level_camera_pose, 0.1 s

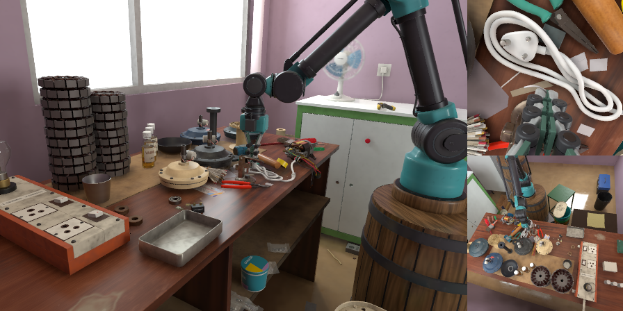R 74 345 1041, 1 100 1, 94 0 -35, 0. Camera 1152, 1 30 95, 100 -4 0
R519586510501600501594500465000

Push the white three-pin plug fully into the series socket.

R519587510501600501595500469000
